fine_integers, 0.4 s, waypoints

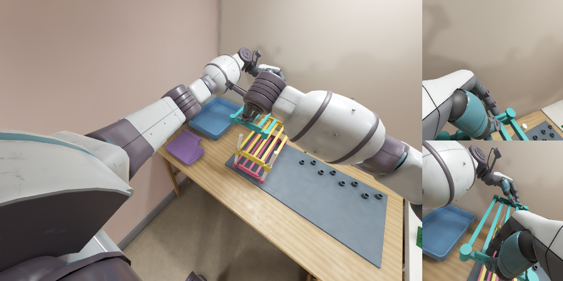R 633 212 325, 1 25 -97, 100 -4 0, 3, tips 22 47 152, 31 69 155, 6 70 154. L 941 171 319, -25 -75 -61, -95 32 0, 4, tips 22 -44 154, 31 -69 154, 6 -67 154. Base. Camera 143 46 760, 54 38 -75, 58 -82 0
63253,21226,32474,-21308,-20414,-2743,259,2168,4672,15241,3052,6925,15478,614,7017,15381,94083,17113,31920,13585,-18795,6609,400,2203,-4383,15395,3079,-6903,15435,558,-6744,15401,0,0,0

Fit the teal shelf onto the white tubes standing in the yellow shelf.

60643,16751,32118,-21241,-20415,-2727,0,2452,7172,14206,2917,4896,14604,653,6136,14996,91895,12536,31501,13561,-18822,6618,0,2326,-7560,14154,2877,-5194,14664,664,-6007,14980,4,-5,-1
